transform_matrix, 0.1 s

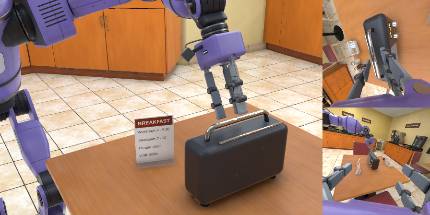R 541 -73 319, 41 90 -15, 91 -42 -2, 128. L 739 451 209, 47 0 -88, -88 0 -47, 35. Camera 1328 -63 553, -80 44 -41, 49 87 -3
right matrix: 0.080 0.908 0.412 0.541 0.125 -0.419 0.899 -0.073 0.989 -0.021 -0.147 0.319; gripper: 0.128
left matrix: 0.001 -0.885 0.466 0.739 -1.000 -0.002 -0.002 0.451 0.002 -0.466 -0.885 0.209; gripper: 0.035

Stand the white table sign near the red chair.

right matrix: 0.080 0.908 0.412 0.541 0.125 -0.420 0.899 -0.073 0.989 -0.021 -0.147 0.320
left matrix: 0.037 -0.884 0.465 0.716 -0.999 -0.044 -0.005 0.448 0.025 -0.465 -0.885 0.242
